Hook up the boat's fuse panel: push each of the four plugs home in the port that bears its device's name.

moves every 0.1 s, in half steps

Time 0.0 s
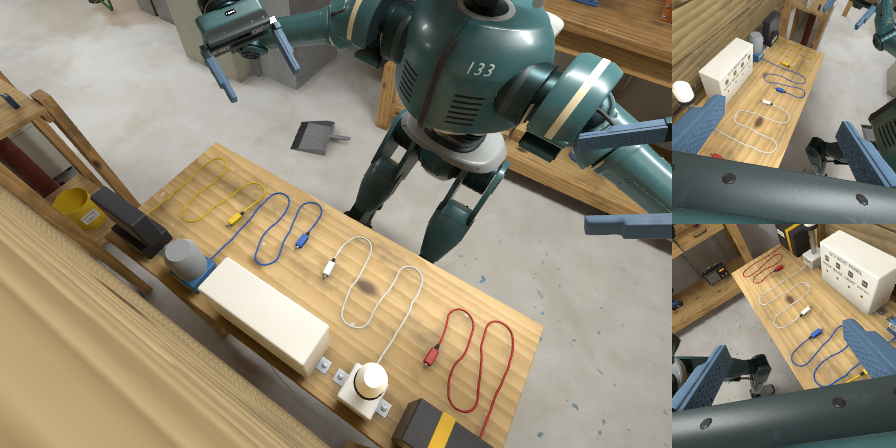C558 R470595381550554433417507444110e446623466 L566572312417550526530501595110e647610309

L500500500500500500495
L490508502501496499500
L476520505500488497490
L458534507501478496500
L442546509504470493490
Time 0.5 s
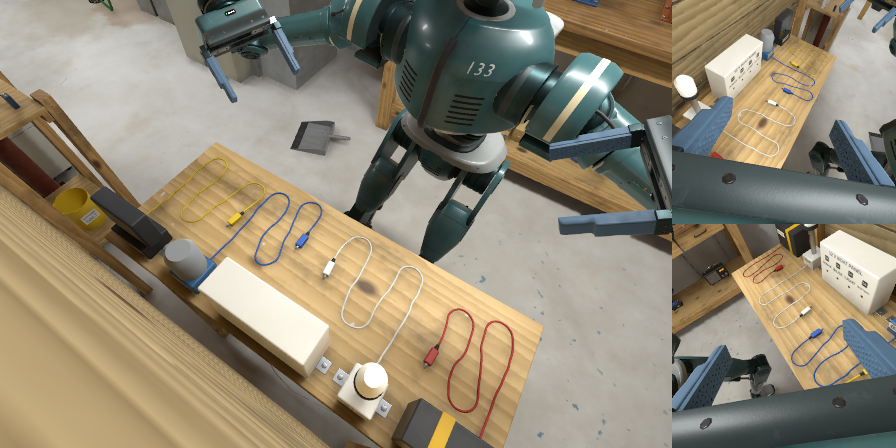C558 R470595381550554433417507444110e446623466 L559578314416552517519499598092e649610310

L432556511505466491500
L428558512504464493489
L424560511504462493500
L424560511504462493488
L424560511503462491500
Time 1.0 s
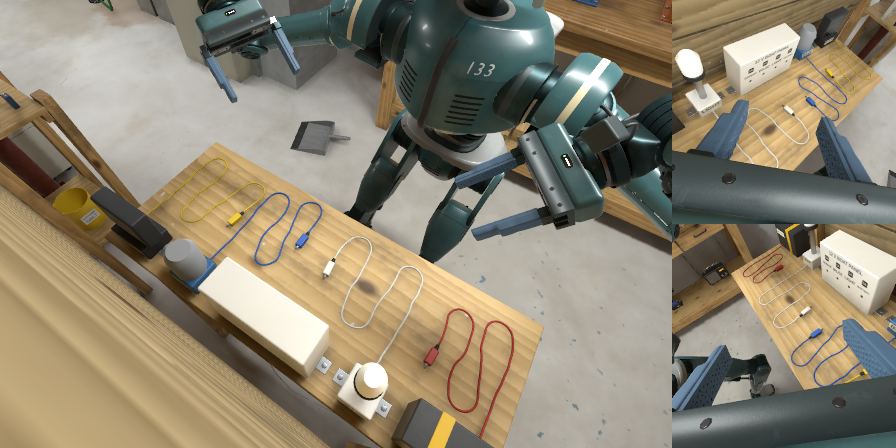C558 R470596381550554433417507444110e446623466 L540594317419558491486495599065e642609306

L425562513503462491488
L428564515504462493500
L433566519504462493489
L439570522504460493500
L441574525503460491490
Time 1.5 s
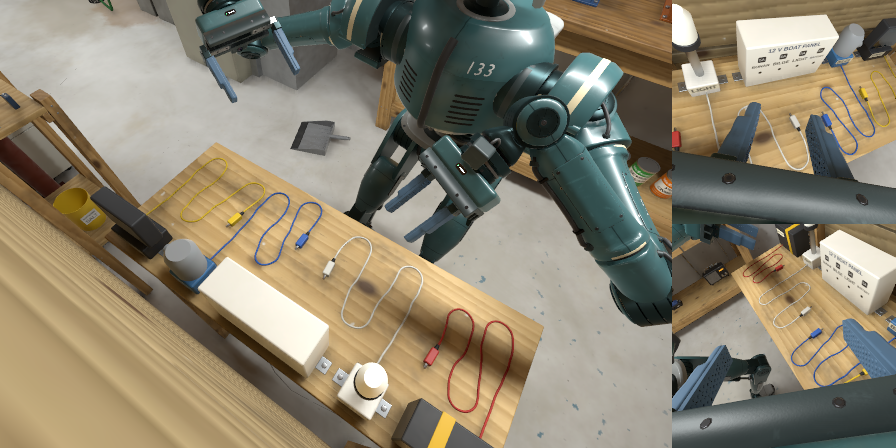C558 R470596381550554433417507444110e446623466 L522612322432565466452495588041e612612297

L446576529501462493500e381510501
L450578533503462494500e391492508
L456582536503462494500e401470512
L459584538503462494500e400466519
L465584538503464494500e401466528
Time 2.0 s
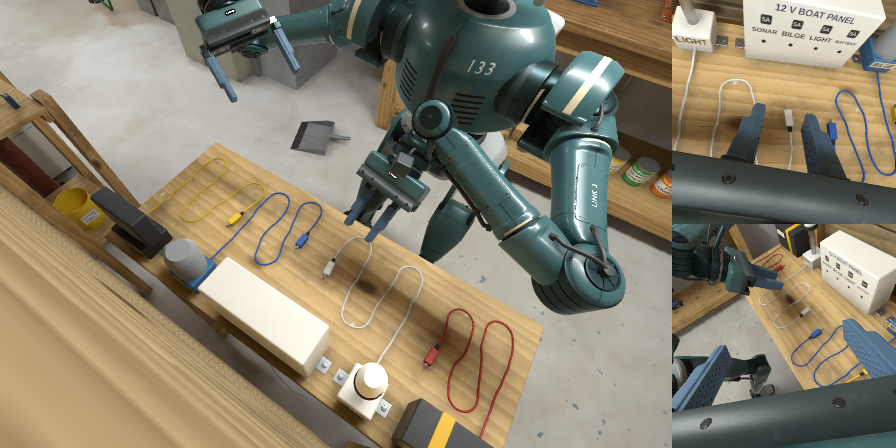C558 R470595381550554432417507444110e446623466 L510634331451569447425497566037e583609300

L470580538501466496500e404472536
L476568532501470496500e418470535
L481556529501476496500e433470533
L488546522501480496500e447482530
L491530516501486499500e463490523
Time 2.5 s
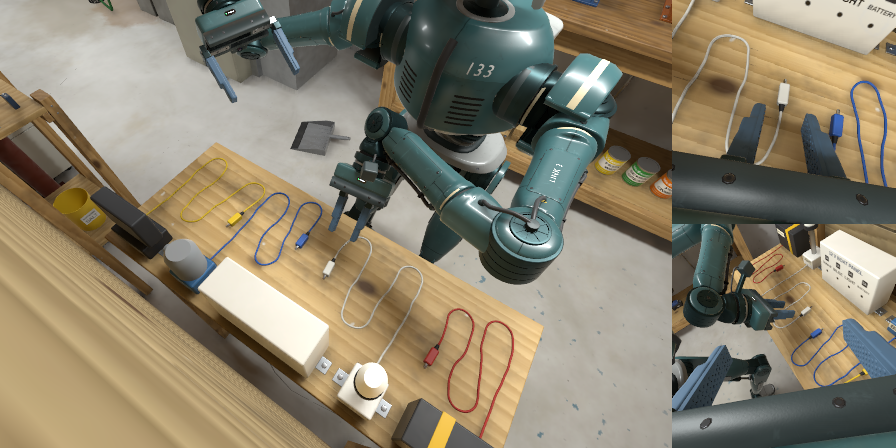C558 R470596381550554433417507444110e446623466 L504650338467570437411500546037e562602309

L493518510501492499500
L499508504
hold
L500500500
L500500500500500500496
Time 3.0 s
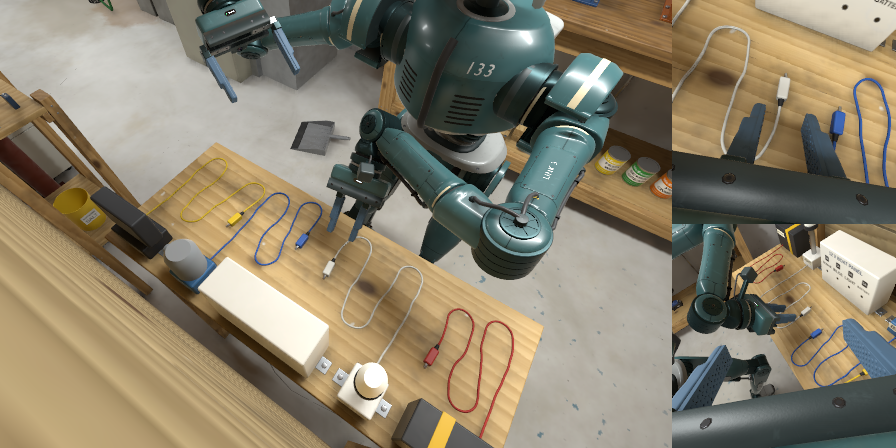C558 R470595381550554432417507444110e446623466 L504651339469571436410500544037e560602311

L496506493e501490499
L492514482499500501493e503480500
L486520471e507474496
L483526462499500501497e508470497
Re501498501 L480528460497500503500e507480496
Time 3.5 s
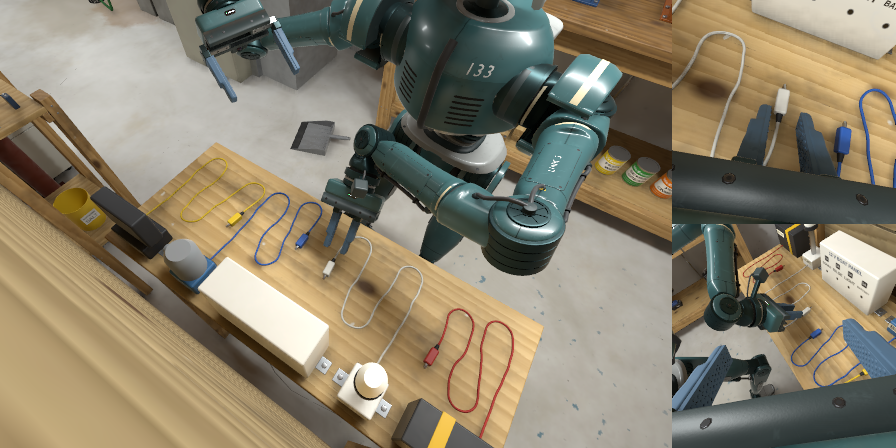C558 R470596381550554433417507444110e446623466 L501656332469569435410500544026e561597310

L483530465
L488526472
L492526479
L492520485
L495514490
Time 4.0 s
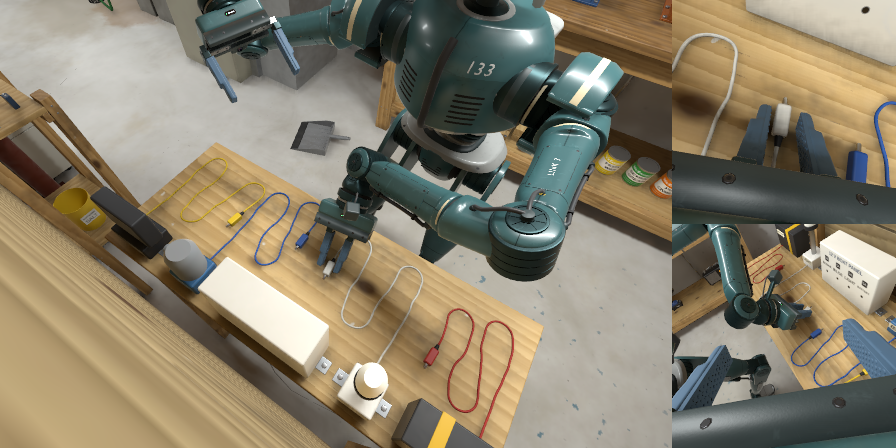C558 R470596381550554432417507444110e446623466 L498663326468569435410500544026e562599309

L498508496
L499504499
hold
L499500501500500500474
hold
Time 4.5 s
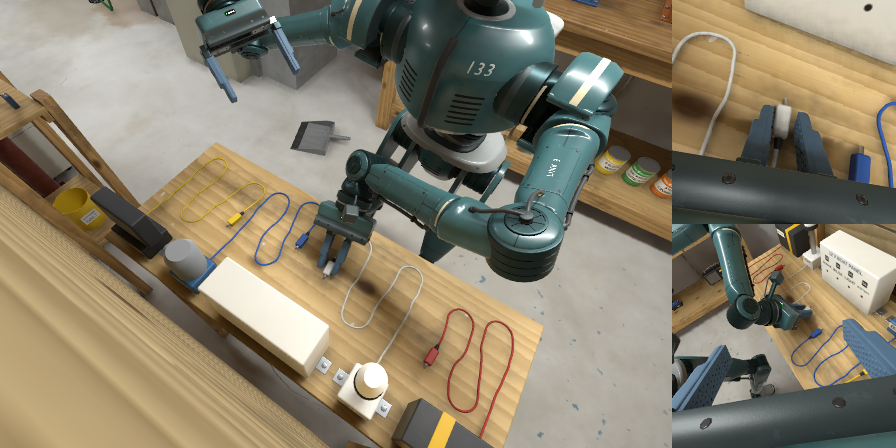C558 R470595381550554433417507444110e446623466 L497663326468569435410500544017e562599309

hold
L500500500
hold
hold
L499480501
L494458503
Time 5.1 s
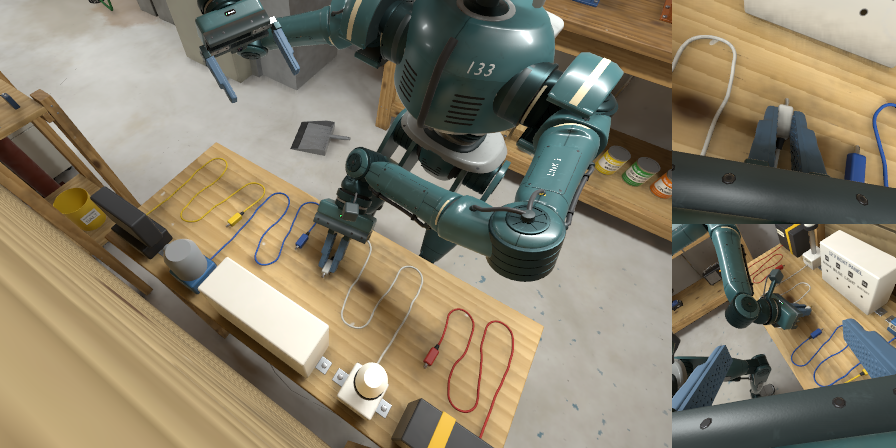C558 R470596381550554433417507444110e446623466 L497661326468569435410500544013e562599309

L479442499500504500500
L459440492500510500500
L441458478500512500500
L432482470500514500500e495484506
L439496465499512501500
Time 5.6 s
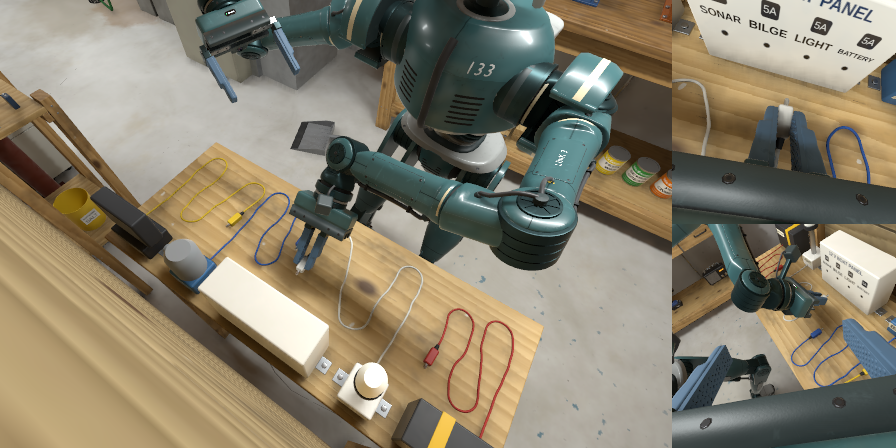C558 R470596381550554433417507444110e446623466 L484650321462569438415500552013e562592310

L453502465499508501500
L471504470
L482504478500502500500
L491504489
L497502494
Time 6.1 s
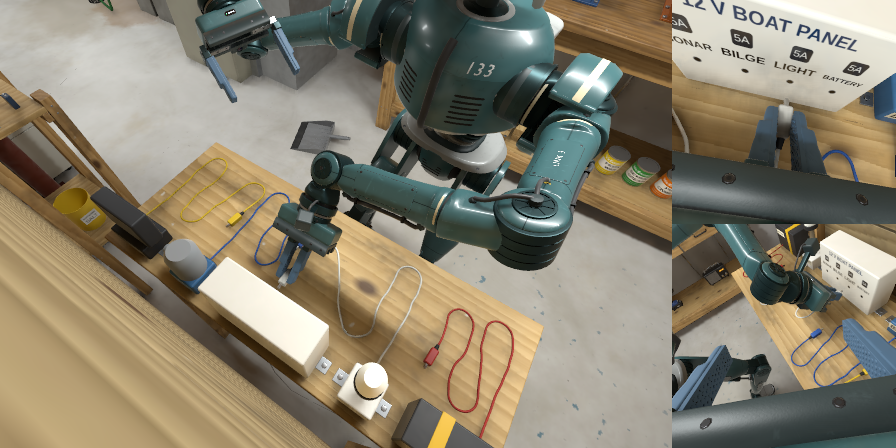C558 R470595381550554433417507444110e446623466 L478651315461569439416500554013e561593311

hold
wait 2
L499500499
L497500494
L494500492
L494500492501502499500
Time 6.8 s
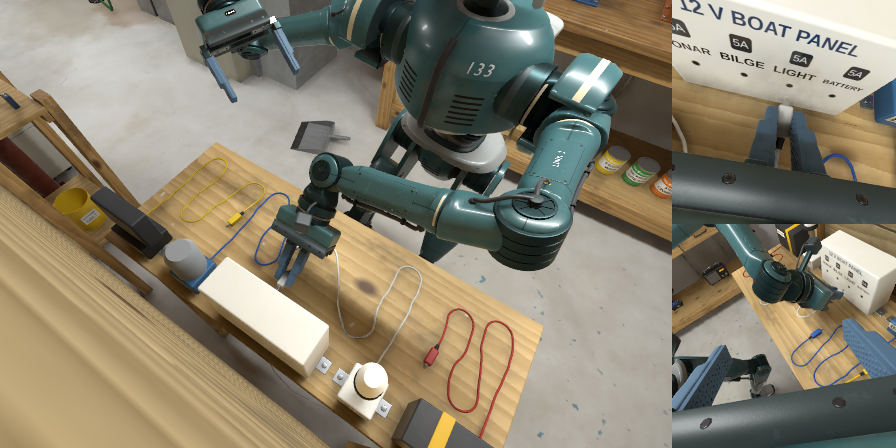C558 R470596381550554433417507444110e446623466 L477651314461569439416500554013e561593310

L496500493
L497500492
L494500492
L494500492
L494500492
